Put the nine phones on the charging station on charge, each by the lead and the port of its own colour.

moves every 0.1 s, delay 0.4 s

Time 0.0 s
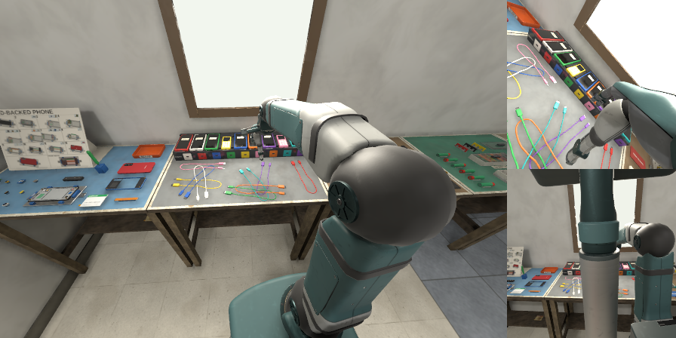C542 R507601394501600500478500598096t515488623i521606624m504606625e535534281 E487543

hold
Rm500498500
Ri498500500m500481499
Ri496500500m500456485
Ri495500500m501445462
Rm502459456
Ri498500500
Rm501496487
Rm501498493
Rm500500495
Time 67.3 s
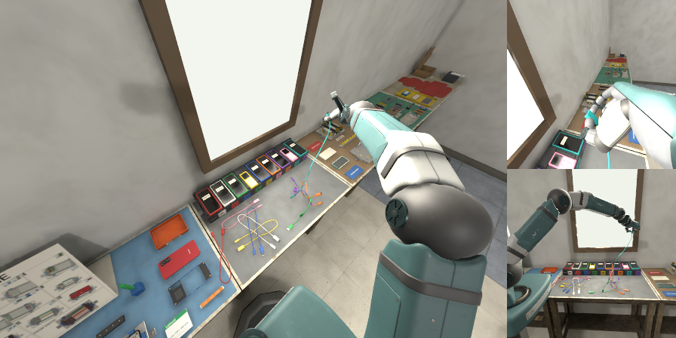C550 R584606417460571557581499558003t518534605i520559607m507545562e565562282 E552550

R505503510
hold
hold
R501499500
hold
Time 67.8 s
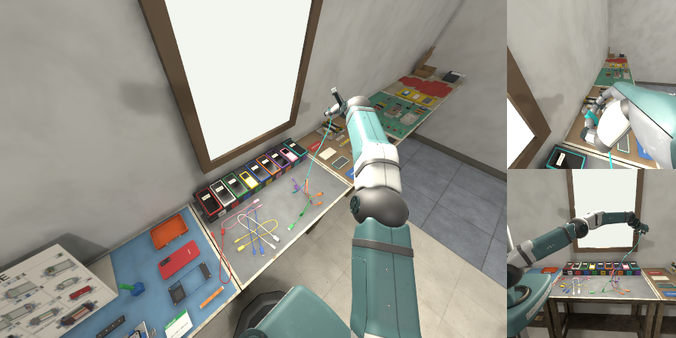C550 R590609430461571558582499557003t518534605i520559607m507545562e569586295 E552550

hold
hold
R501500500
hold
hold
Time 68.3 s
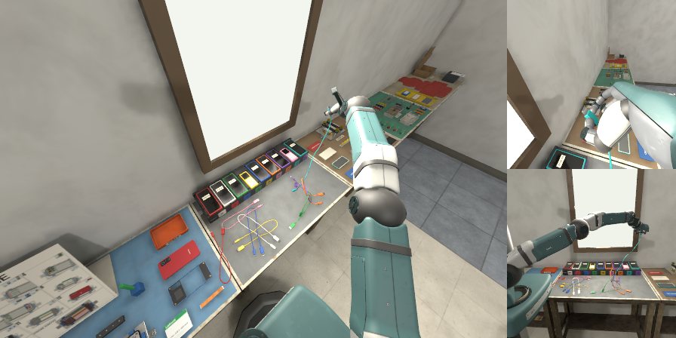C550 R591609431461571559582498557003t518534605i520559607m507545562e569586295 E552550

hold
hold
B504500501
B510500502
B512500503
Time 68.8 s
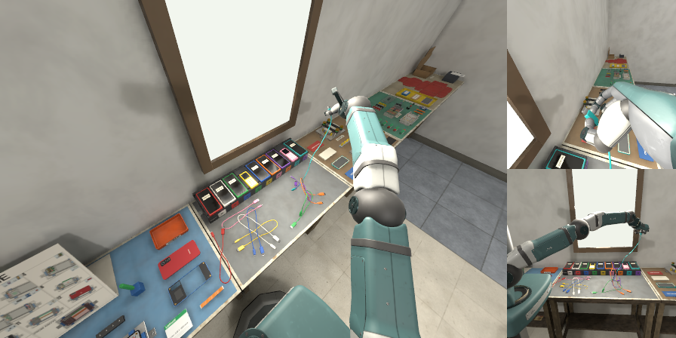C550 R591609431461571559583498556003t518534605i520559607m507545562e569586296 E552550

hold
hold
R497498498
hold
hold
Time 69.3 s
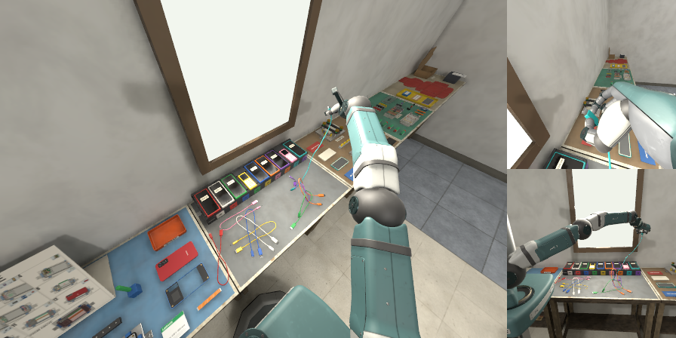C550 R591610430461571559583499556003t518534605i520559607m507545562e569586295 E552550

hold
hold
hold
hold
hold
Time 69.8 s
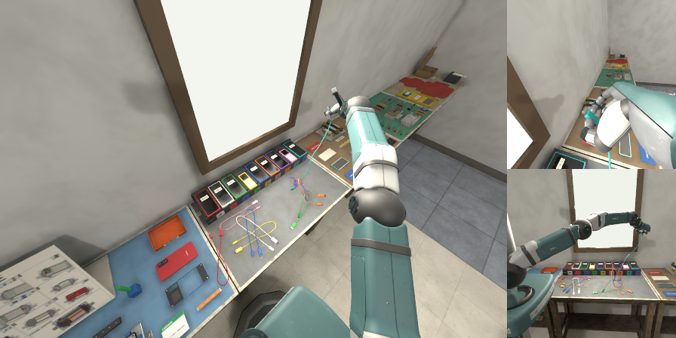C550 R591609431461571559582498557003t518534605i520559607m507545562e569586295 E552550

Rt502510496
hold
hold
R495497489
R490493477500499500500
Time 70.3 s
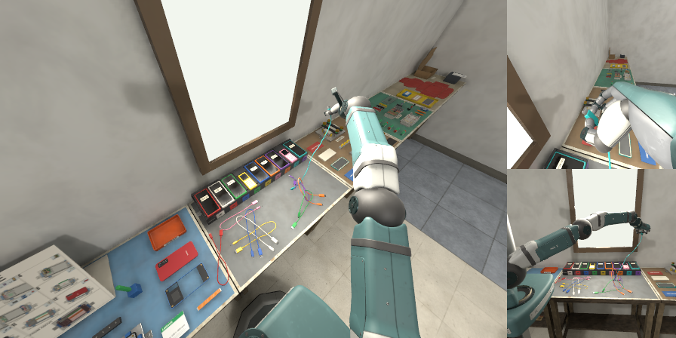C550 R591609431461571559582498557003t518534605i520559607m507545562e569586296 E552550

R487490468
R485490464500499500500
R482490458499499500500
R478488451499498500500
R477487447499498500500
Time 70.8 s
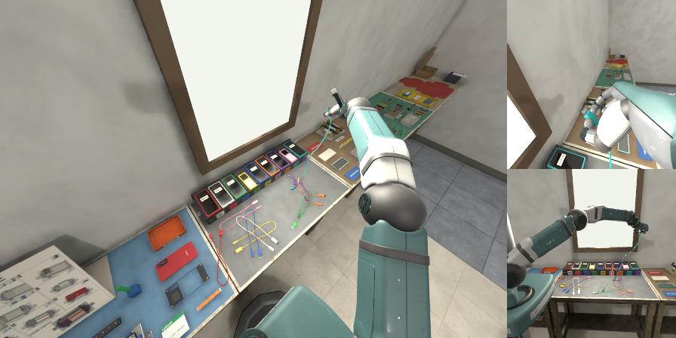C550 R587606422461570559582498557003t518534606i520559607m507545562e567570288 E552550

R480482457499498500500
R487473475
R496474496
R504485513
R508497522
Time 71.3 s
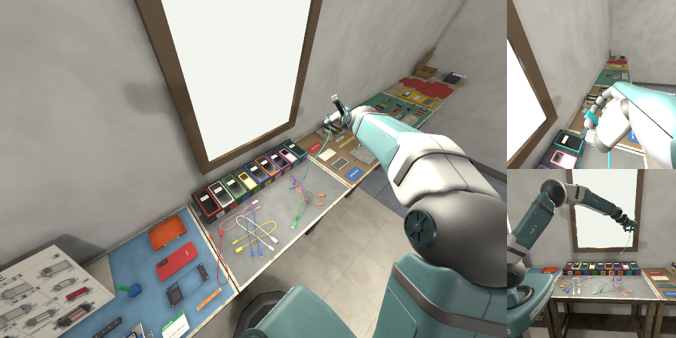C550 R577600400459570559581497559003t518534606i520559607m507545562e561547266 E552550

R510500526499501500500
R510499525
R510499524
R511500524501501500500
R511500525
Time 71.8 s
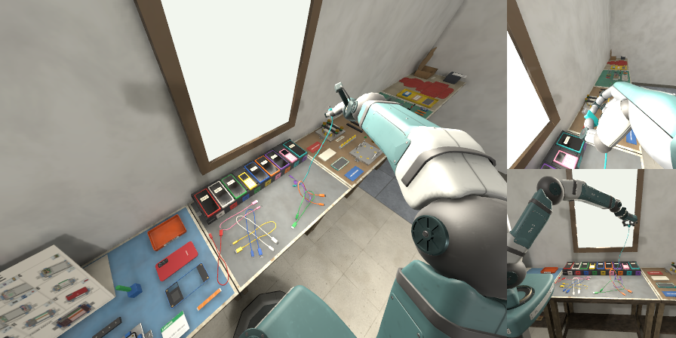C550 R579593405459571557581498559003t518534606i520559607m507545562e562549269 E552550

R511500525
R510500525500501500500
R511507522
R511519519501501500500
R516523506501502500500
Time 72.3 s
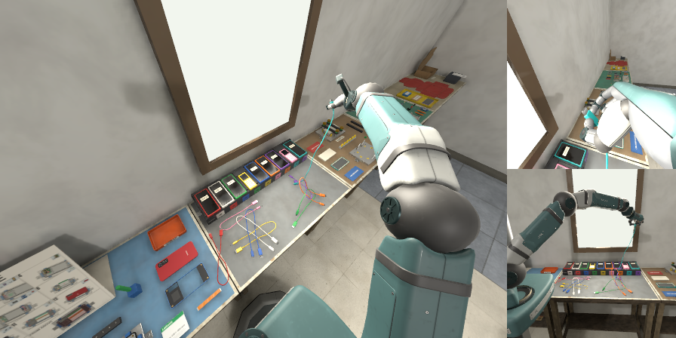C550 R584593418460571558581498558003t518534606i520559607m507545562e565562282 E552550

R523518486501504500500
R528512469501505500500
R530511463500505500500
R531519465500505500500
R531529468499505500500
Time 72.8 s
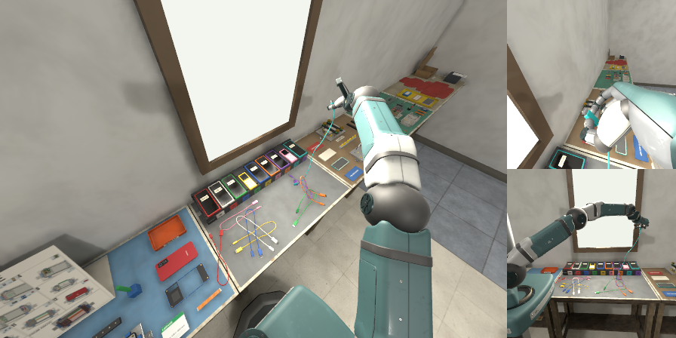C550 R592601423462571559583499555003t518534606i520559607m507545562e569570287 E552550

R530536468499506500500
R530539469500506500500
R529540470500506500500
R530541470499506500500
R530540470499506500500
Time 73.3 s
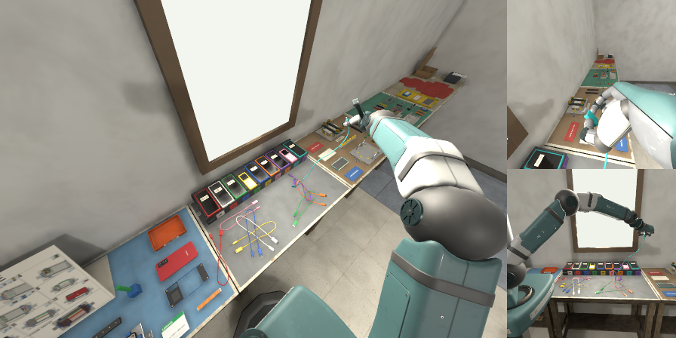C550 R607613405468571563588498547003t518534606i520559607m507545562e572557276 E552550

R529539470500506500500
R524541470500505500500
R516543470499504500500
R498543474499501500500
R477538482500498500500
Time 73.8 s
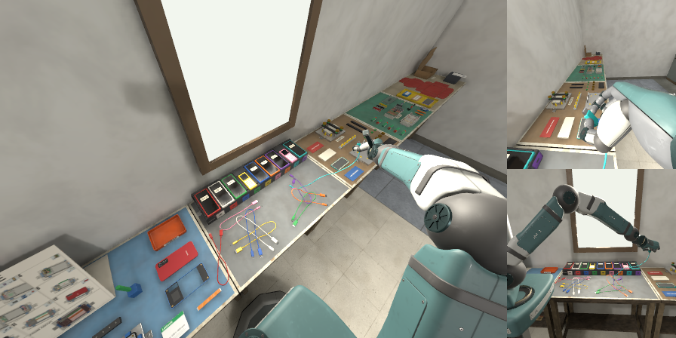C550 R623635388475570567593498537003t518534606i520559607m507545562e577556272 E552550

R463536492500495500500
R459537502500494500500
R464541512500493500500
R471544521500494500500
R477545526500495500500
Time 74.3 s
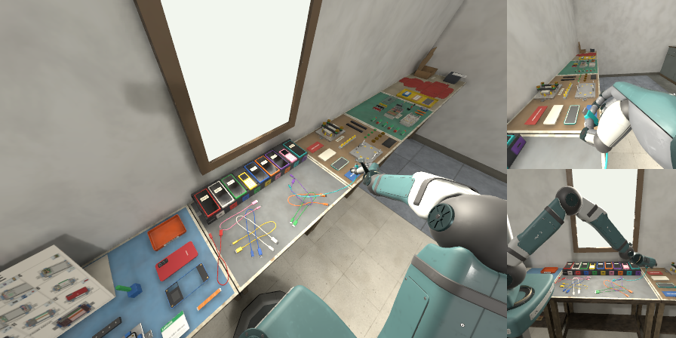C550 R617654379475570566593498537003t518534606i520559607m507545562e578559274 E552550

R480546528500495500500
R481545529500496500500
R481543530500496500500
R480538530501496501500
R480529528502497501500
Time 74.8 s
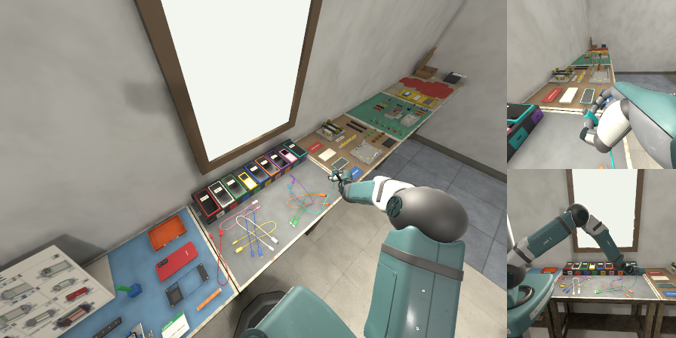C550 R602680391468571563588498547003t518534606i520559607m507545562e576575288 E552550

R480523527503497501500
R480519527503497501500
R480519527503497502500
R480518527503498502500
R482517524502498501500
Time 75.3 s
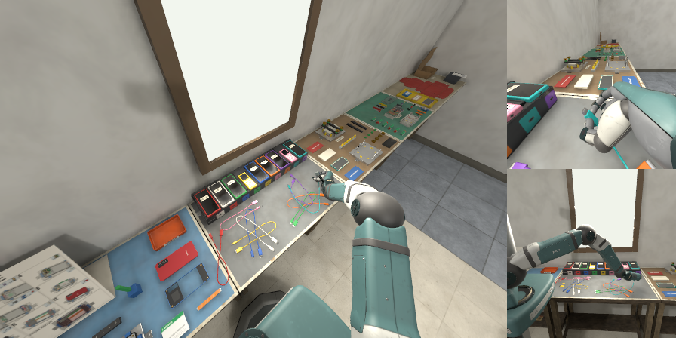C550 R591696406463569562585498553003t518534606i520559607m507545562e573596298 E552550

R485514519502498501500
R490511513
R493509509501499500500
R496507506
hold
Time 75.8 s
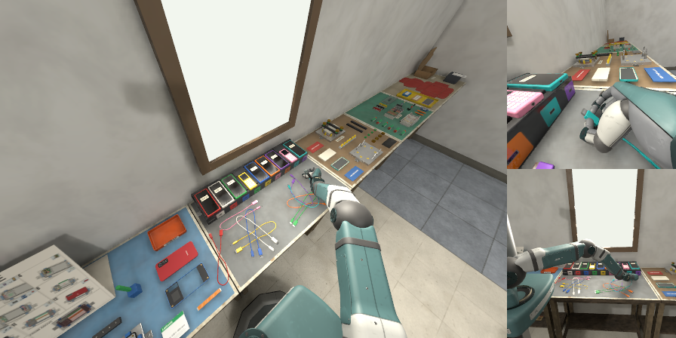C550 R582704417459566563583498556003t518534606i520559607m507545562e568614302 E552550

hold
hold
Rt501506498i501493496
Rt499500500i500499500
Rt500498500i500502500
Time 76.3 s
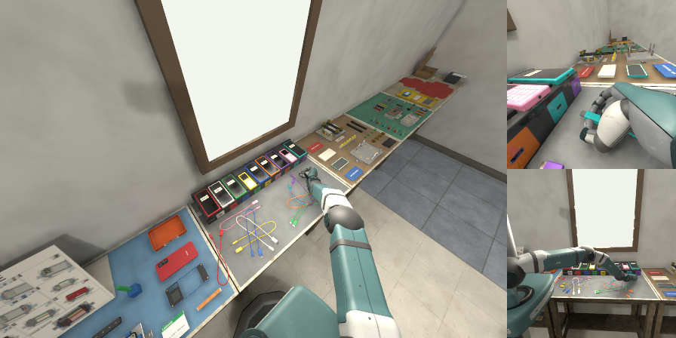C550 R580707420458566563582498557004t518533606i520559607m507545562e567620302 E552550

Rt500496500i500504500
Rt500492500i499507500m500499503
Rt499492500i498508500m500499507
Rt499493500i498505500m500498507
Rm500499507
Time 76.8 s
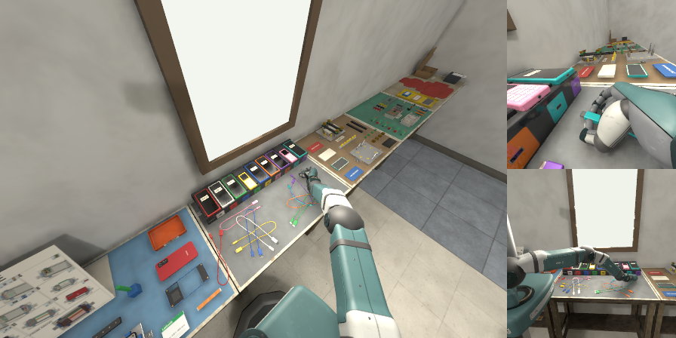C550 R580707420458566563582498557007t518531606i520561607m507545562e567620302 E552550

R501500499m499500507
R502500497m499502506
R502500496t500502500m499501505
R501501497t500503500m500501504
R501502499m500501503
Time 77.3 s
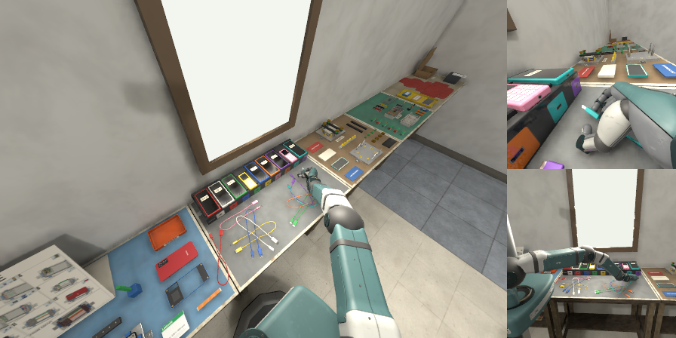C550 R580707420458566563582498557018t517522606i518568607m506542571e567620302 E552550

Rt500502500i499499501
Rm500501501
R500501500500500501500
hold
R499501500m500501500
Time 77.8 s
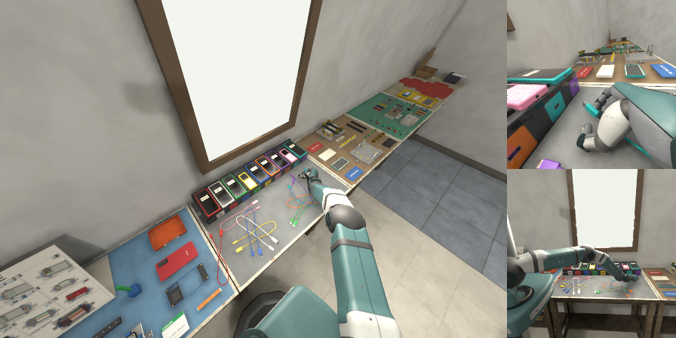C550 R581707419459566563582498557016t517525606i517569607m506543576e568619302 E552550

Rt500504500i501494499m500500499
hold
Rt500504500i500500499
Ri500502500
R499501500500500500500t500502500
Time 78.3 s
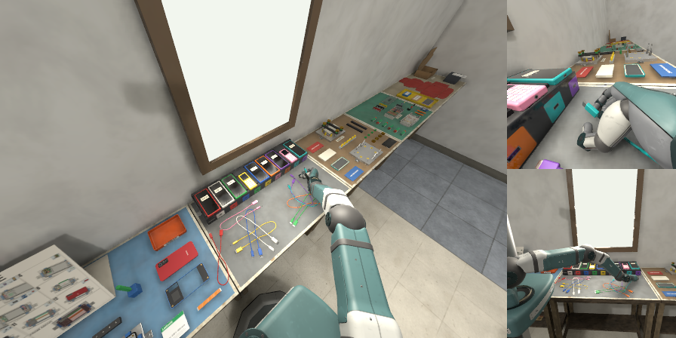C550 R581707419458566563582498557013t517527606i517566608m506544575e568618302 E552550

Rt500502500
Rt500503500
Rt500503500
hold
hold
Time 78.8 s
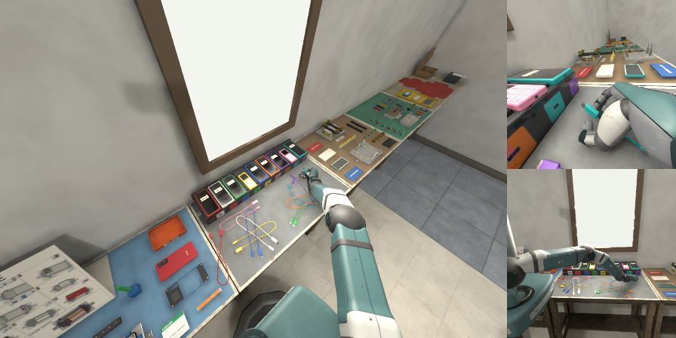C550 R581707419458566563582498557009t518531606i518567608m506543574e568618302 E552550

Rt500501500
Rt500501500
Rt500499499i500497499m500500499
Rt500505496i501491496m500500497
Rt501512493i502485493
Rt502516491i503483491m500500497
Rt502514493i503487494m500500497
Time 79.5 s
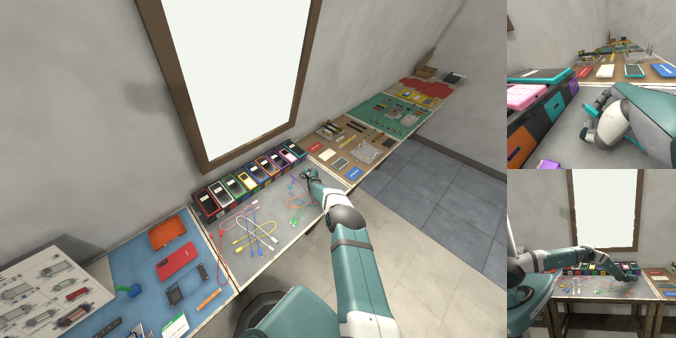C550 R581707419458566563582498557006t518534606i518565607m506544574e568618302 E552550

R500502500t502511495i502489495m500500497
R500504500t501513493i500488494m500500497
R500507500t501515491i501485491m500500497
R499509499i503485491m500500497
R499510499t501516490i503484492m501500497
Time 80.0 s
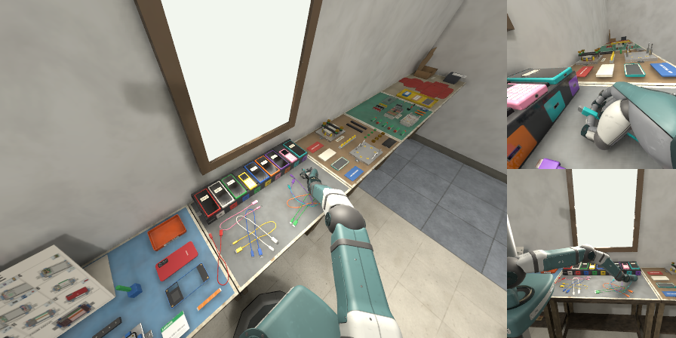C550 R581707419458566563582498557000t519539604i521559606m506544569e568619302 E552550

R498511499t502516490m501500497
R498512499
R498513499
Rm500501497
R497514499
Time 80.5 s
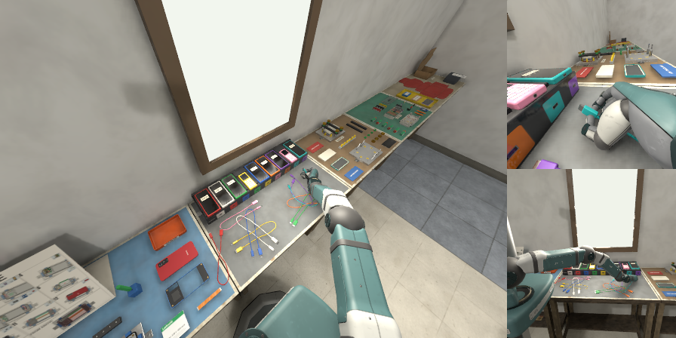C550 R582708420459566563582497557000t519540605i519558606m506544565e568620302 E552550

hold
hold
R500502502500500500500
Rt500508496i501493496m501500500
Rt500499500i500499500m500500501
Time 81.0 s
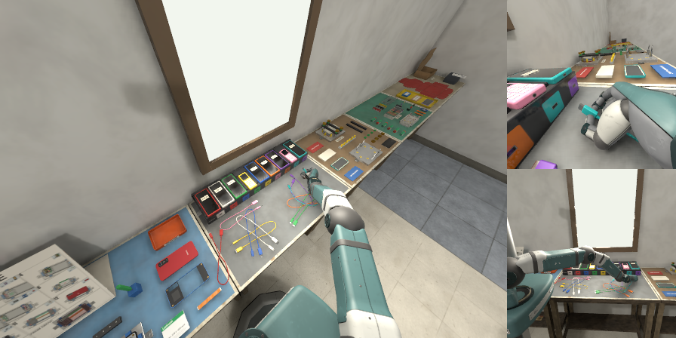C550 R582708420459566563582496557000t520540605i519557606m505546563e568621302 E552550

R498502500t500497500i500502500
Rt500495502i500504500
Rt499490500i499510500m500499503
Rt497488500i498511500m500499504
Rt496487501i498506501m501497507
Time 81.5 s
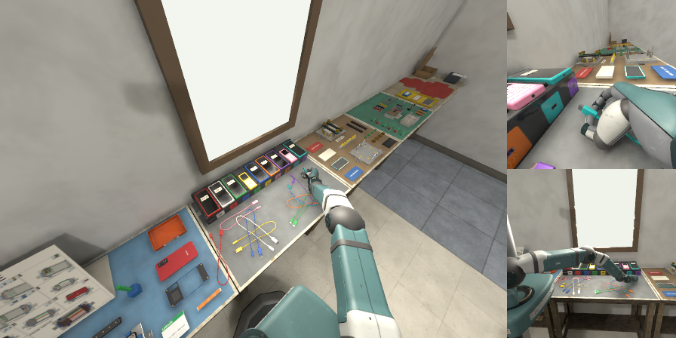C550 R582708420459566563582496557000t520538605i519558607m506545563e568620302 E552550

Rt496489502m501498508
R497503499499500501500t496492502m501499508
R496505497499501502500t498503500i500496499m500501504
R496503496499501502500t500514496i502489495m500501499
R497499497t501522492i504482490m500500498
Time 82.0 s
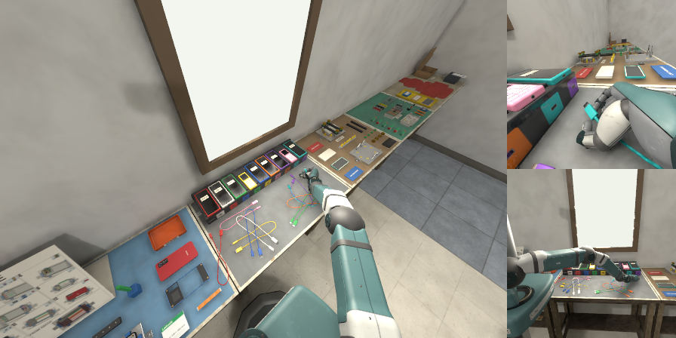C550 R582707420459566563582496557015t519525605i517568607m506542570e568620302 E552550

R499494499499500501500t501515496i502488495
R500490500t499497507i499504506
R500491500500501501500t497479514i496523516m500500501
R500494500t496475513i496528515
R500496500t497476508i497523509
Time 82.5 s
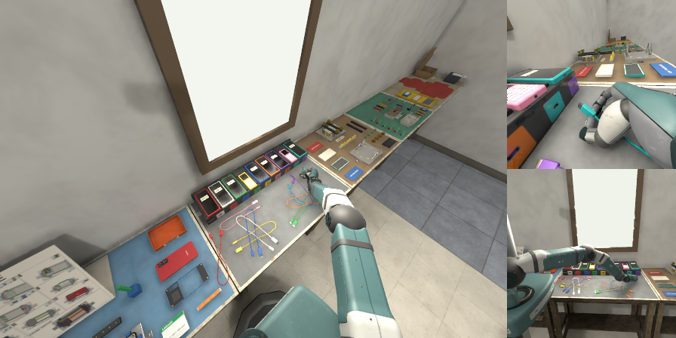C550 R581706418458566563583499556000t518536603i520557602m506543573e568617302 E552550

R500497500i499510502
R500498500
R500497500
R500497500
R500497500t501500500
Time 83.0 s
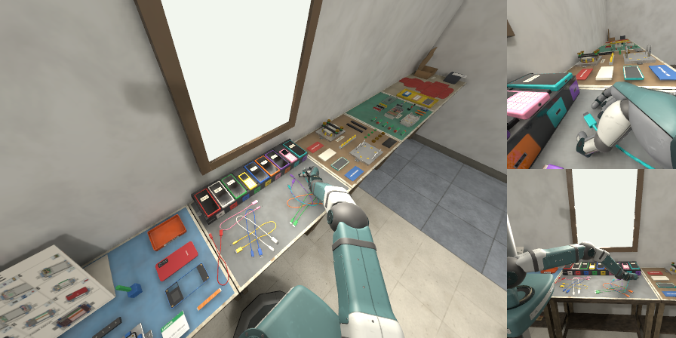C550 R581703418458565563583500556041t514509618i515586620m506543574e568614302 E552550

R500497500
R500497500
R501490498
R503480495
R506469493500501500500
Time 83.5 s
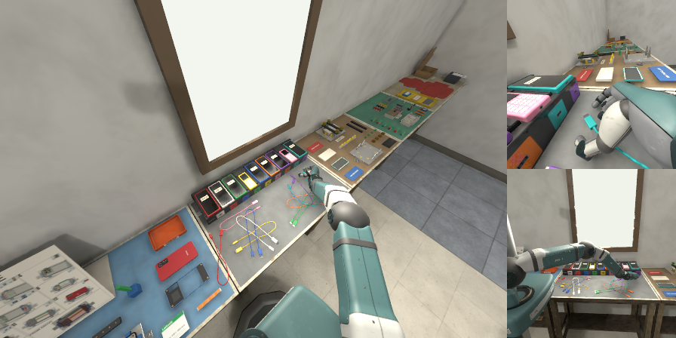C550 R581702418458565563583500556042t515508618i515586620m506543574e568613302 E552550

R507462492
R505469493500501500500
R502484496
hold
hold
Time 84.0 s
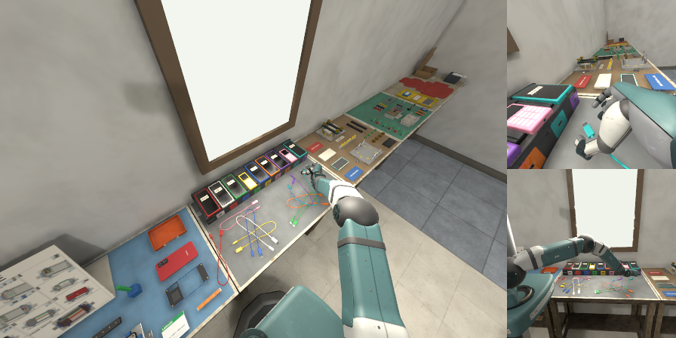C550 R583690416459565563584500555042t516508618i515586620m506543574e569601300 E552550

hold
R500500500
hold
R500500500
hold
hold
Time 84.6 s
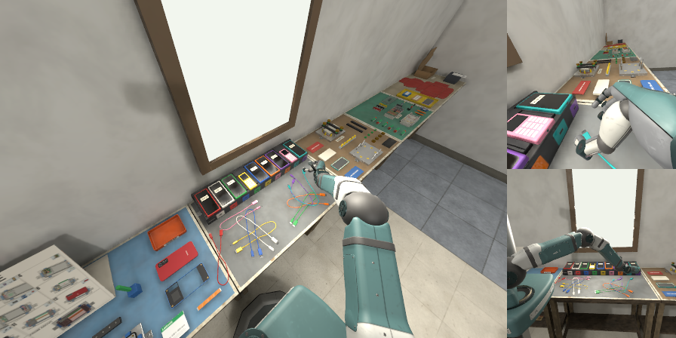C550 R584686415459565564584500555042t516508618i515586620m506543574e569597299 E552550

hold
R501513489498499499500t500503496i500494491
R503527477497499497500t501511488i501488488
R504535472496499496500t501511489i501489490
R503532474497499497500t501509493i502490496
R501520483498499498500t501507498i501494499
R500508493t500503499
hold
Rt500501500i500499500
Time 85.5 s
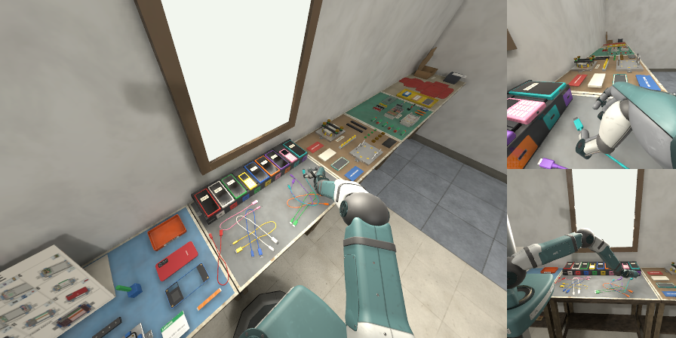C550 R585697406461570560583499556026t516518608i516574608m506543574e570598299 E552550

Rt500502500
R500499503t500499500
R497499518500499500500i500501500
R493500534500498500500t500497500i500503500
R491502541500497500500i499504500
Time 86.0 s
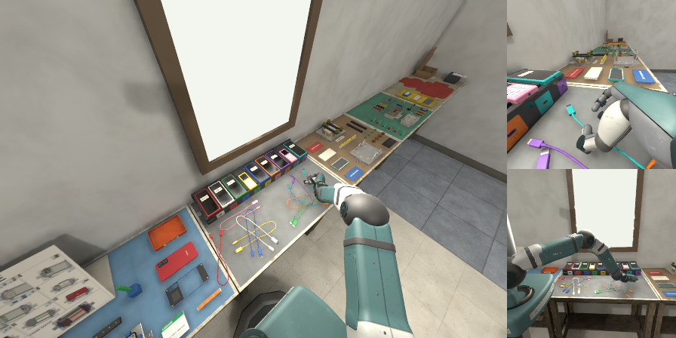C550 R585701403461571559583498556018t517524607i517569608m506543574e570599299 E552550

R493504538
R496510523500499500500
R499516509
R500515501
R501511500
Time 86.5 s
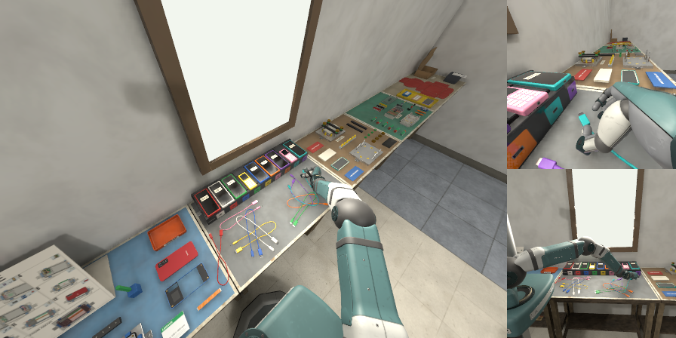C550 R582701419459571558581499559022t517521607i517573608m506543574e568612301 E552550

hold
hold
hold
R500503499t500505500i501495500
R500506499
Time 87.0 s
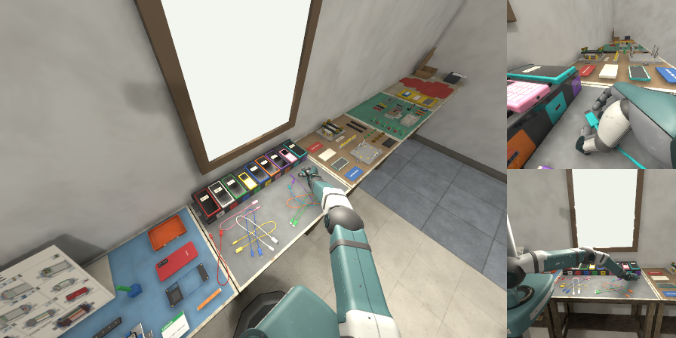C550 R581707421459571558581499559022t517521606i517573608m506543574e568621302 E552550

R500508500i501495500
R501509500i500495500
R500511500
R500512499t498498500i500496500
Ri500496501
R499513498i500496501
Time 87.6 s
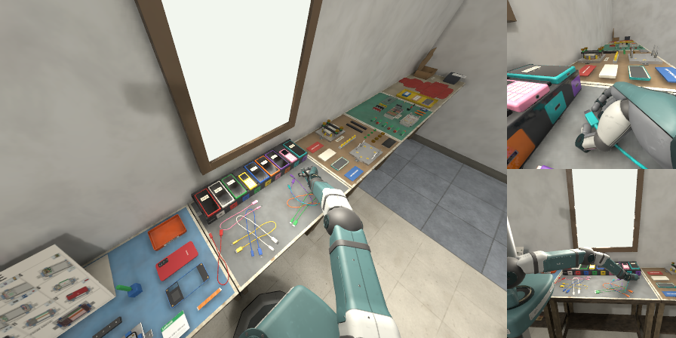C550 R582708422459570558581498559016t519524606i518567607m506543574e568623302 E552550

R498513498i500496501
Ri500496501
hold
R497514498i499500500
Rt497508498i500494497m500500499
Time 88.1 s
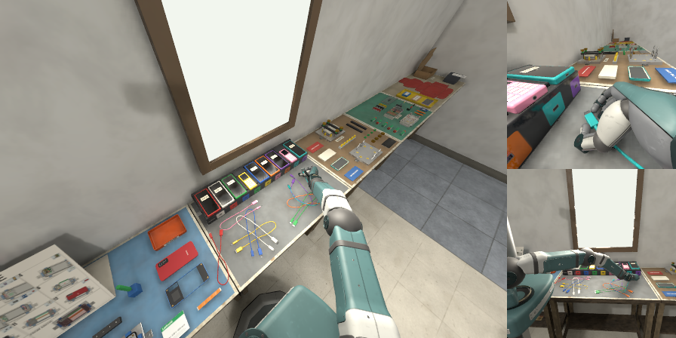C550 R582708422459570559581497559017t520522606i518564607m506543574e568624302 E552550

R496514497t498516496i502487494m500500497
Rt499521493i503482491
Rt499518494i503486494m500500497
Rt499518493i502486493m500500497
R497513499t499518493i503486493
Rt499518492m500500497
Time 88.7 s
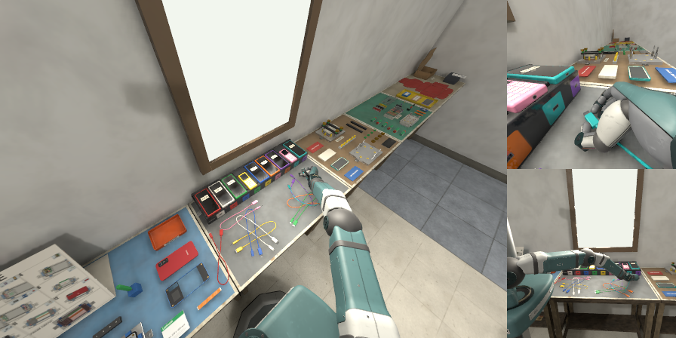C550 R582708422460570558580497559008t520528605i519558605m506544573e568624302 E552550

hold
Ri503485492m500500497
R498514499501501502500t499521488i504482489
R498514499505504506500t499522487i504481489m500500497
R498514499506504507500i504481488
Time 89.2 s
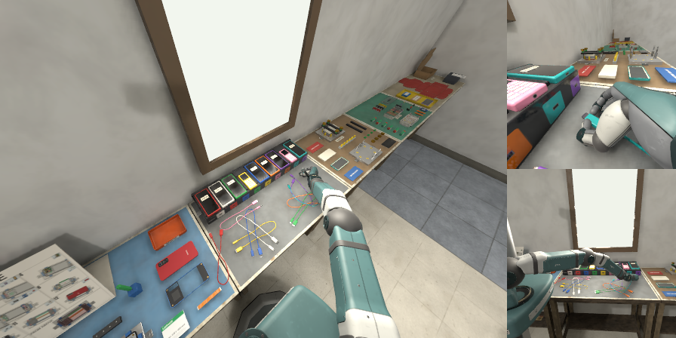C550 R582708422459570558581497559007t521530607i519558605m506546571e568624302 E552550

Rt499522486m501500497
hold
hold
R496514498498501503500
hold
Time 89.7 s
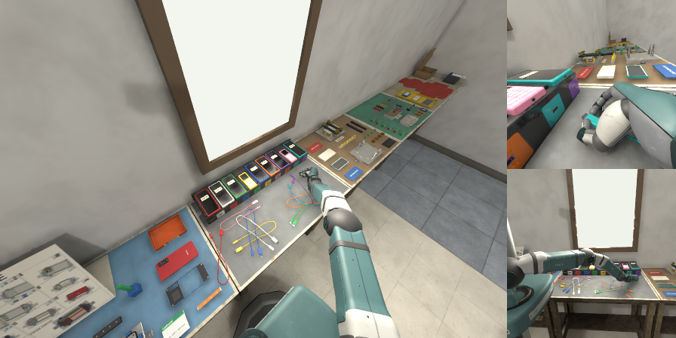C550 R583708422459564565583496556007t521531607i519558607m505548568e568624302 E552550

hold
R496510498t499519487i504481487
R495504497t499518488i504482488
R492492495498501504500t499517488i504483488
R489478492498500503500t499516489i504483488
